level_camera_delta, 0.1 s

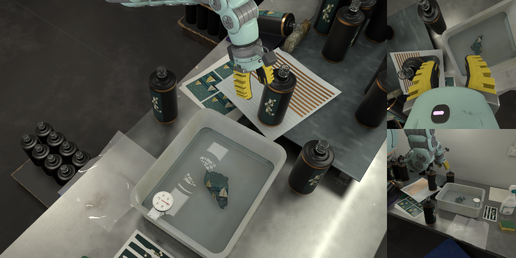R 155 692 585, 28 90 -32, -76 1 -65, 49. Camera 1023, 0 83 55, 100 0 0

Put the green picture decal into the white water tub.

R535493546500504500499
